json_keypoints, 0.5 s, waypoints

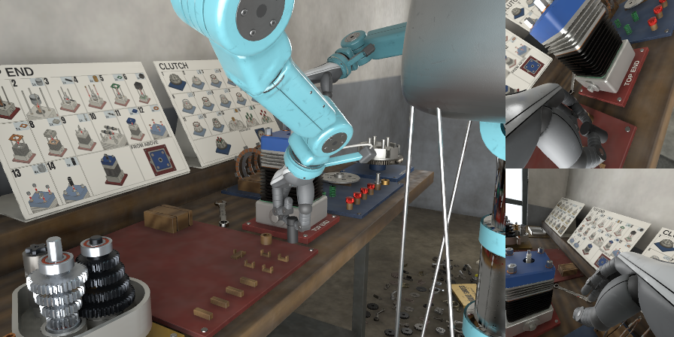R 515 -30 210, -32 39 -86, 52 84 19, 21, tips 15 29 125, 21 65 125, 4 65 125. L 289 212 45, 0 0 -100, -99 12 0, 6, tips 18 -31 107, 18 -61 108, 6 -44 65. Base. Camera -312 704 340, 80 -55 -23, -57 -82 -1
{"right": {"points": [554.1, -76.4, 313.8, 504.6, -46.6, 206.6, 525.7, -12.4, 214.2], "thumb": [15.0, 28.7, 124.6], "index": [20.8, 64.7, 125.0], "middle": [4.2, 64.6, 125.0]}, "left": {"points": [288.5, 212.1, 164.8, 276.0, 213.1, 44.8, 301.6, 209.9, 44.9], "thumb": [18.0, -31.3, 106.7], "index": [17.9, -60.5, 108.3], "middle": [6.2, -43.8, 65.4]}, "base": [0.0, 0.0, 0.000]}

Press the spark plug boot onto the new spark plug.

{"right": {"points": [554.1, -76.5, 314.0, 504.7, -46.6, 206.8, 525.7, -12.5, 214.4], "thumb": [15.5, 29.3, 124.3], "index": [20.8, 64.7, 124.9], "middle": [4.2, 64.8, 125.1]}, "left": {"points": [317.4, 189.6, 275.1, 307.3, 188.9, 155.2, 327.3, 190.1, 155.1], "thumb": [18.0, -38.4, 102.7], "index": [19.9, -51.5, 103.2], "middle": [6.2, -44.8, 62.4]}, "base": [0.0, -0.1, 0.000]}
